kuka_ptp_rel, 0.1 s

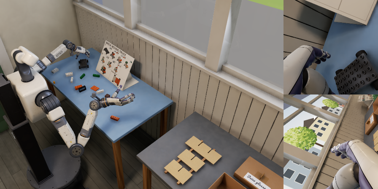R joints 1 28 22 137 -26 -52 141, 480 -471 366, 93 -1 36, -1 -100 1, 96, tips 15 -12 123, 21 106 124, 4 106 125, -13 107 122, -28 104 102. L joints 50 44 -22 67 50 -66 -36, 701 477 92, 17 31 -93, -89 46 -1, 96, tips 15 12 123, 21 -106 124, 4 -106 125, -13 -107 122, -28 -104 102. Torso joints 578. Base. Camera -291 -1488 1410, 51 57 -65, 74 -67 -2

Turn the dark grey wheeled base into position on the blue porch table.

R: PTP_REL {A1 -0.10, A2 0.01, A3 0.14, A4 0.03, A5 0.09, A6 0.05, A7 0.03}
L: PTP_REL {A1 -0.14, A2 0.05, A3 0.01, A4 0.29, A5 -0.06, A6 -0.02, A7 0.18}
